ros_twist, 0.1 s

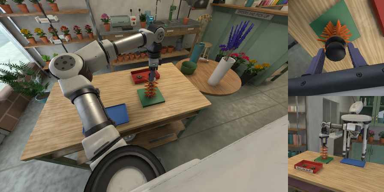R 683 -250 200, 0 0 -100, 92 -39 0, 52. Base. Camera 243 -28 559, 62 -24 -75, -36 -93 0

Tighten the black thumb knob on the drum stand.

twist: {linear: {x: 0.000, y: 0.000, z: 0.000}, angular: {x: 0.00, y: 0.00, z: 0.00}}
gripper: {position: 0.012}
cmd_vel: {linear: {x: 0.000, y: 0.000}, angular: {z: 0.00}}
